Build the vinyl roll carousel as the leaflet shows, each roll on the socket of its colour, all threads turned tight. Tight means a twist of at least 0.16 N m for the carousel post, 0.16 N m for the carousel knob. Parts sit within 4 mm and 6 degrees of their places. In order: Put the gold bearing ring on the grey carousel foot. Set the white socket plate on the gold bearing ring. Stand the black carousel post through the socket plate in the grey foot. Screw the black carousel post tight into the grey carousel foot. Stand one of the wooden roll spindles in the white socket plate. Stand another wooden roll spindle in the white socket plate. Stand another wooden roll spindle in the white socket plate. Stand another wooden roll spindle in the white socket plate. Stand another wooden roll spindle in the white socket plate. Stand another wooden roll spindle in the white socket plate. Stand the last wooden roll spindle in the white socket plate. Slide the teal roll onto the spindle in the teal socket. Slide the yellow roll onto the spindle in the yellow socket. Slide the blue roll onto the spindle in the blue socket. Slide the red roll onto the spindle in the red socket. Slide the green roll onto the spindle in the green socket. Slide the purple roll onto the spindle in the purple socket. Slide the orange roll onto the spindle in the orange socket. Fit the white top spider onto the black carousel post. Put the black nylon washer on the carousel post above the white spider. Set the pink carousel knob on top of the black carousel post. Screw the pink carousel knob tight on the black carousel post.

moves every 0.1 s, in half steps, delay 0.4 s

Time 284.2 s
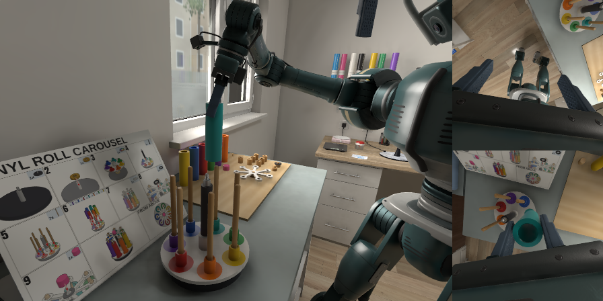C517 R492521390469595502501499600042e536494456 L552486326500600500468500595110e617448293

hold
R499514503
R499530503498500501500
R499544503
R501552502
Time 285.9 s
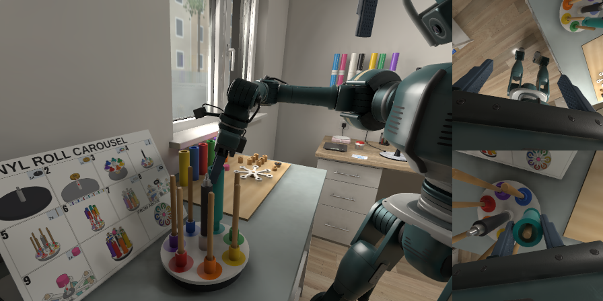C517 R493563387469595500499500600042e534512459 L552486326500600500468500595110e617448293

hold
hold
R500502500500500500510
hold
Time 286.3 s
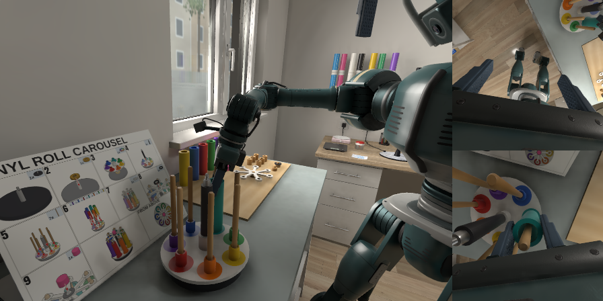C517 R493570387469595500499500600042e534515459 L552486326500600500468500595110e617448293

hold
hold
hold
hold
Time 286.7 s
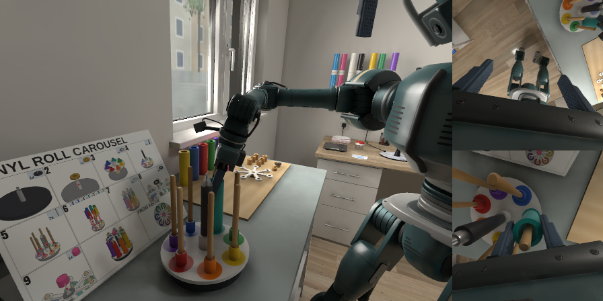C517 R493570387469595500499500600042e534515459 L552486326500600500468500595110e617448293

hold
hold
hold
hold
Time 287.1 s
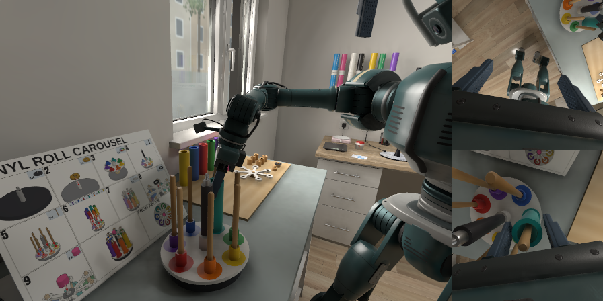C517 R493570387469595500499500600052e534515459 L552486326500600500468500595110e617448293

hold
hold
R500486500
R498470501
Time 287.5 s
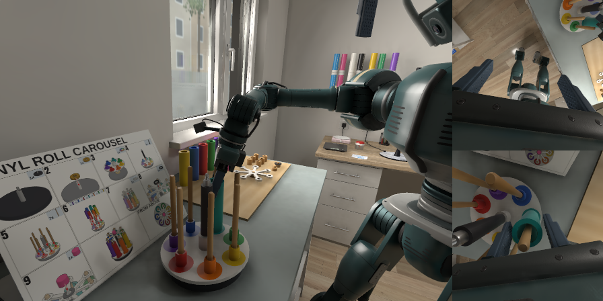C517 R493570387469595500499500600052e534515459 L552486326500600500468500595110e617448293

R491454510500504500500
R482448526500510500500
R466454548500520500500
R452470568500530500506
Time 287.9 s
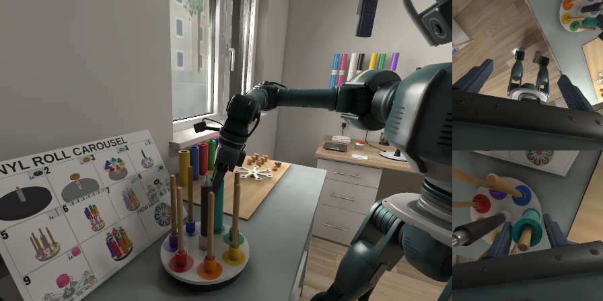C517 R493569387469595500499500600052e534515459 L552486326500600500468500595110e617448293

R446488581500534500500
R447500587502536499500
R450508590502536499500
R452514592500536500500
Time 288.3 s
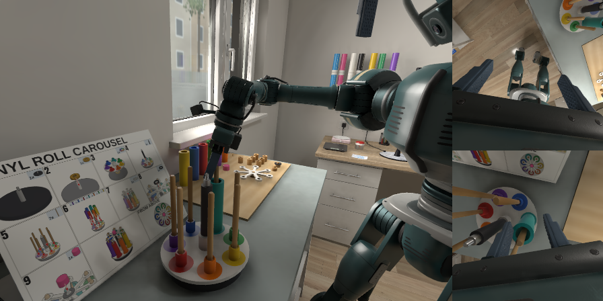C517 R489559393469595502507500600052e535511461 L552486326500600500468500595110e617448293

R456516595500536500500
R457514594500536500500
R463514596500538500500
R466514595500536500500
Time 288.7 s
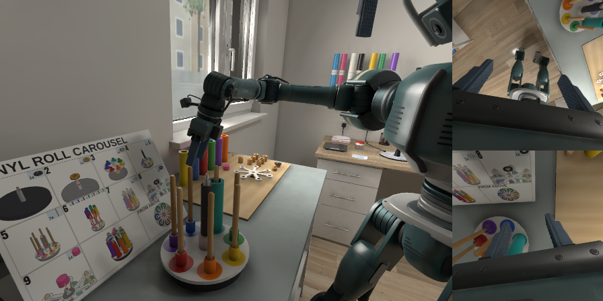C517 R478558411471595511532499595058e537510467 L552486326500600500468500595110e617448293

R470514598501536502500
R474514599503536501500
R478514599502536499500
R480512599500536500500
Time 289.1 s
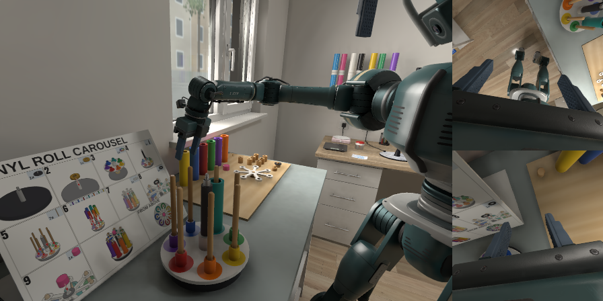C517 R469561431476595517557500582058e539512471 L552486326500600500468500595110e617448293

R484512591500532500500
R489510581500528500500
R493508558500522500500
R497506537501514502500
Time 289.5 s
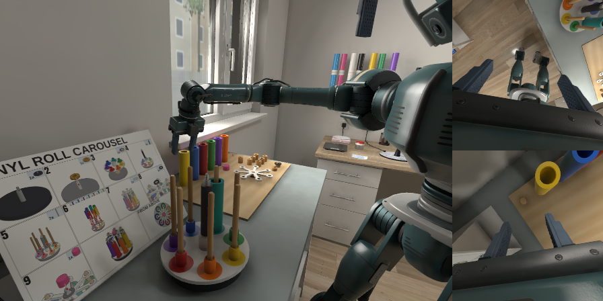C517 R463565455482595524579499561058e541513474 L552486326500600500468500595110e617448293

R498502518
hold
R500500500
hold
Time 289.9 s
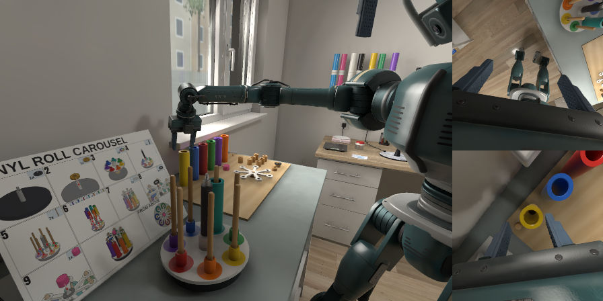C517 R460566469487596526589499546058e541514474 L552486326500600500468500595110e617448293

R500502500
R503512501
R503524501501502497500
R501534502
R500540500
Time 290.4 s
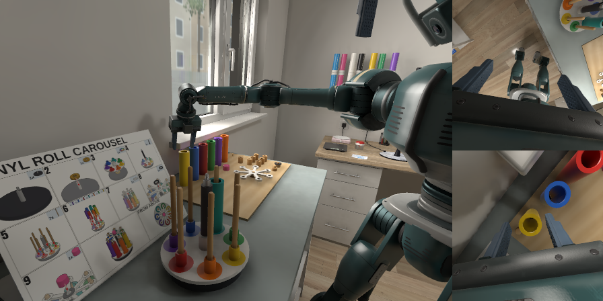C517 R460567472487595527590500544058e541514474 L552486326500600500468500595110e617448293

R500536500
R500524500
R500512500
hold
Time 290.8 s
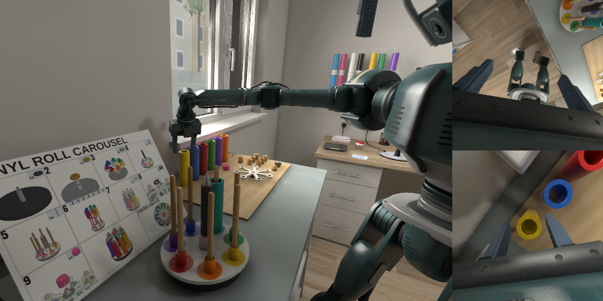C517 R460571472488595528590499543058e541516473 L552486326500600500468500595110e617448293

hold
R500498500500500500481
hold
R500500500
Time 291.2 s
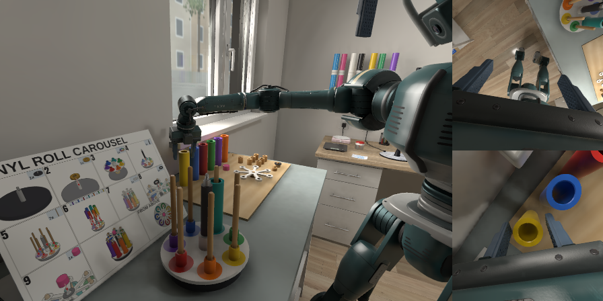C517 R460577472488595528590499543058e540518473 L552486326500600500468500595110e617448293

hold
hold
hold
R500492500500500500496
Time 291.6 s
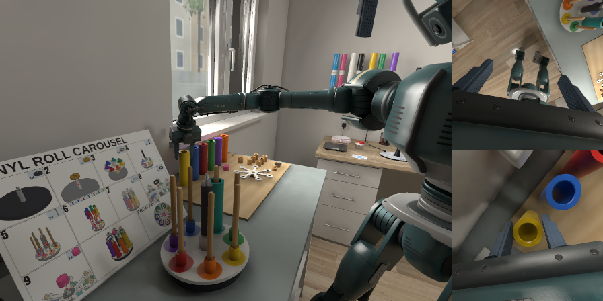C517 R460577472488595528590499543042e541518473 L552486326500600500468500595110e617448293

R500482500
R500472500e501482502
R501464497
R508444480500494500500
R514428463500486500500
R522422443500480500500
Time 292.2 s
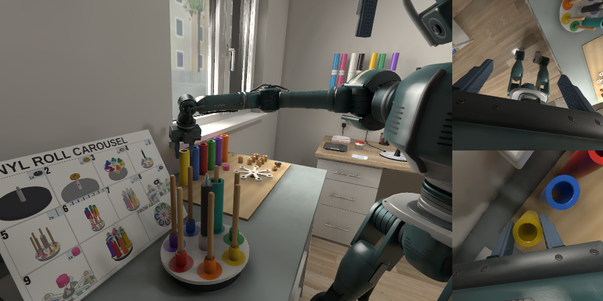C517 R460575472488595528590499543041e541517473 L552486326500600500468500595110e617447293

R528428426500474500500
R533436416500470500500
R534442411500470500500
R536446411499470498500
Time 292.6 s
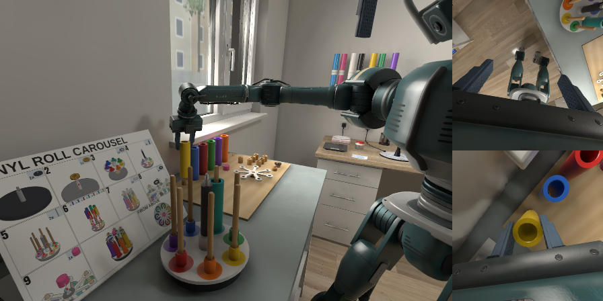C517 R463562467486595527587499549041e542511476 L552486326500600500468500595110e617447293

R535448409499468498500
R535450409500468500500
R536452406500468500500
R537452404499466498500e487474471
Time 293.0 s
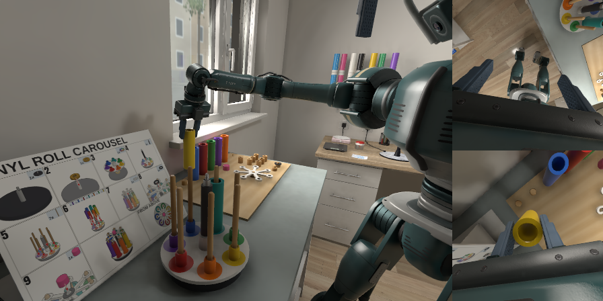C517 R469550451480595524576499565041e543508478 L552486326500600500468500595110e617447293

R537454404499466498500e485474465
R536454406500468500500e487476464
R536454406498468501500
R538454405497468499500
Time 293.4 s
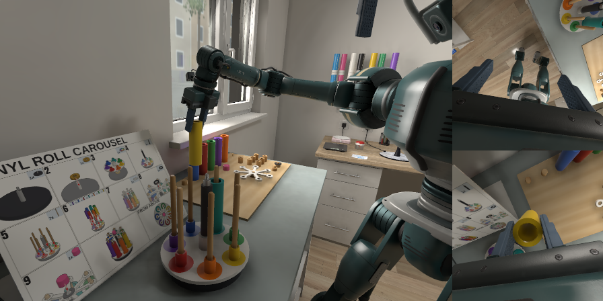C517 R477539432475595519559499581041e541504474 L552486326500600500468500595110e617447293

R538456405499466498500
R537456404500466500500e492458448
R539458403500466500500e495454444
R539462403500466500500e495464440
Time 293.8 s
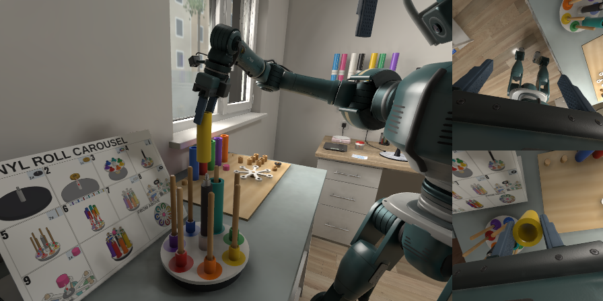C517 R486528409472595512534499594041e538497464 L552486326500600500468500595110e617448293

R539468401500466500500
R540476398498466501500
R539488403498466501500
R534508418500470500500
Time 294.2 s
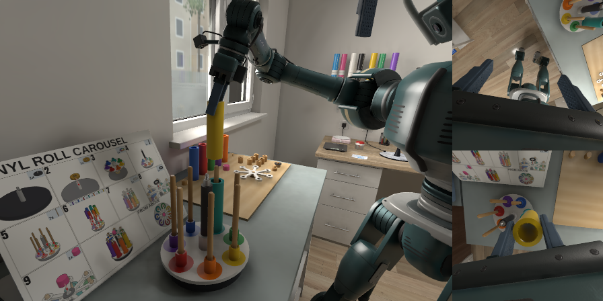C517 R493520391470595506513498599041e536490455 L552486326500600500468500595110e617447293

R526528437500478500500
R514536463499488498500
R505534485499494498500
R501520497
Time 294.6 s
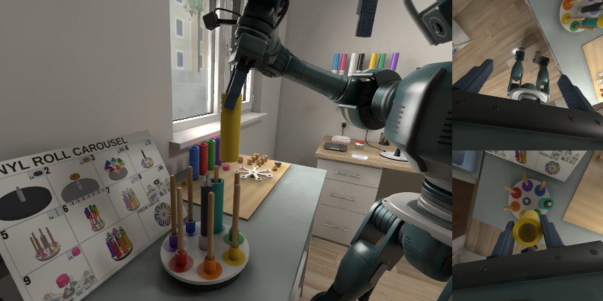C517 R502515369470595498487498599041e535486440 L552486326500600500468500595110e617448293

hold
hold
R500500500
R500500500
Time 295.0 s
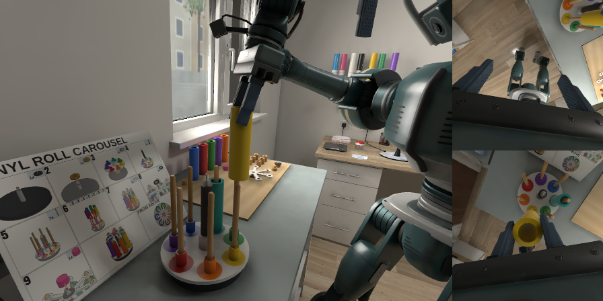C517 R506522360471596495476498597041e534490435 L552486326500600500468500595110e617448293

R500508500
R500520500499500503500
R498534501
R498546501
R500562500
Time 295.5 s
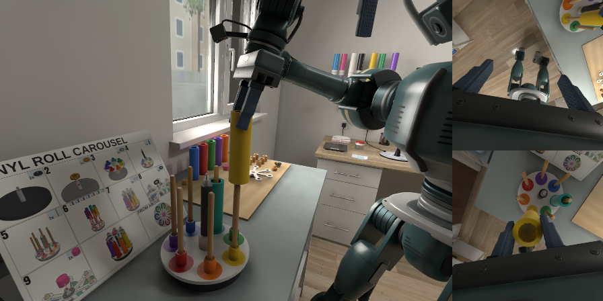C517 R506522360471596495476498597041e534490435 L552486326500600500468500595110e617448293

R500582500
R500594500
R500600500
R502594499
